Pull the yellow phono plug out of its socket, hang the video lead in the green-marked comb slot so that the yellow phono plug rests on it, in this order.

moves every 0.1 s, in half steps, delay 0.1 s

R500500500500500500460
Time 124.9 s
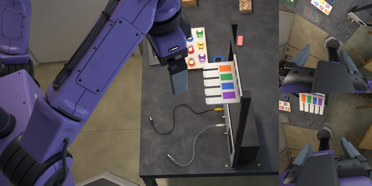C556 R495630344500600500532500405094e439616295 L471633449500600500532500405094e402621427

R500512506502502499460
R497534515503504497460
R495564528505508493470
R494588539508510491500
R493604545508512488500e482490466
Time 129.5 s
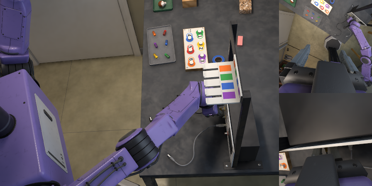C556 R532780402538591518496521402028e467693331 L471633449500600500532500405094e402621427

hold
R500498500500500500472
hold
hold
R500500500
hold
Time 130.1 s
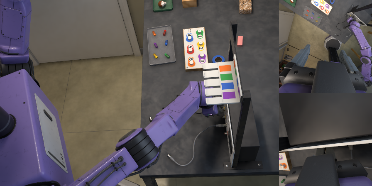C556 R532779402538591518496521402010e467693331 L471633449500600500532500405094e402621427

hold
hold
R493500501
R487500500
R479500500
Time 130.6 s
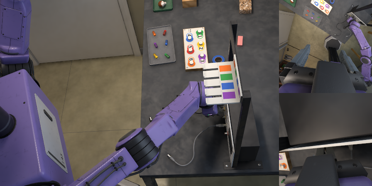C556 R532779402539590518496521402010e467692331 L471633449500600500532500405094e402621427

R469500500
R452498501
R435492500498500501500e506446498
R435470494496500493500e503424497
R449444488495502481500e496406498
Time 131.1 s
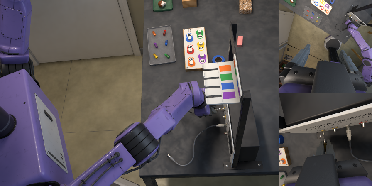C556 R524778402539590518496521402010e467685331 L470633449500600500532500405094e402621427

R457416483494504471500e481388505
R459394479490506464500e473388502
R461378475491508458500e472396495
R463372474491508455500e477412485
R468370472491508455500e484426477
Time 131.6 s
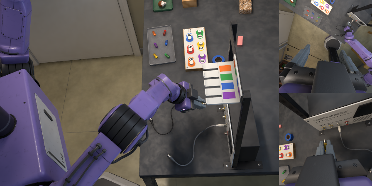C556 R514758398561578511498516401010e464662331 L471633449500600500532500405094e402621427

R473368471491506455500e491438471
R479366468491506455500e494446468
R480366467491506455500e479442475
R485364463491506455500e460432484
R487364459490506456500e444426487
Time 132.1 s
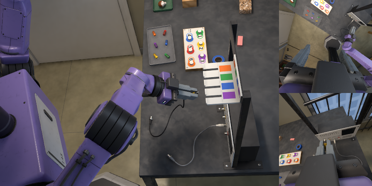C556 R509728391584554505498511401010e461646324 L471633449500600500532500405094e402621427

R491364455491506458500e439426483
R494366453491506458500e440432478
R499366452492504460500e440436472
R500366450492504460500e442440468
R500366450492504460500e460450458
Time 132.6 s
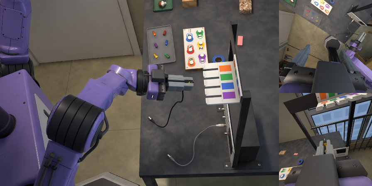C556 R507695380598522499499504400010e446628318 L471633449500600500532500405094e402622427

R502368449492504460500e476460450
R511382454493504464500e486468452
R528404461496504470500e489476462
R542440472496502480500e502490477
R545472486e513502487
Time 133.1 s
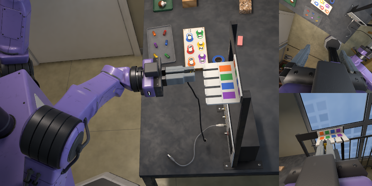C556 R509672371600498497497500400010e442621309 L470633449500600500533500405094e402621427

R535492495499500496500e515506496
Re507506499
hold
hold
hold
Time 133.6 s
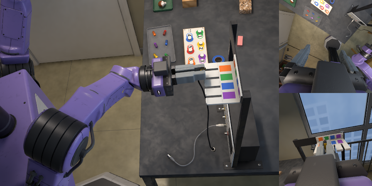C556 R515670370600495497497500400010e444622307 L471633449500600500532500405094e402622427

hold
hold
hold
hold
hold
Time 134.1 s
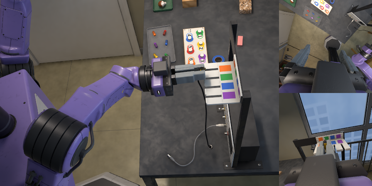C556 R515670370600495497497500400010e444622307 L471633449500600500532500405094e402622427

hold
hold
hold
R503502500
R507504499500502500500
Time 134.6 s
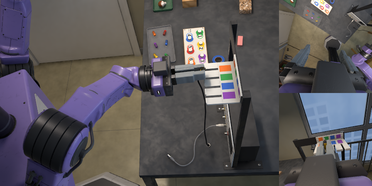C556 R515670370600495497497500400010e444622307 L471633449500600500532500405094e402622427

R510504499
R513504500
R513504500
R514504498
R513502497
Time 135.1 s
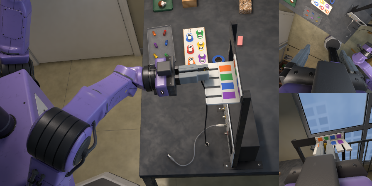C556 R518671370600495496496500400010e445623308 L471633449500600500532500405094e402622427

R513500497
R513500500
R513500500
R513500500
R513502500
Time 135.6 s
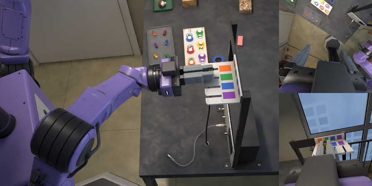C556 R520671370600495496496500400010e447623308 L471633449500600500532500405094e402622427

R512506498
R510508499
R507510499
R504512499
R502510499
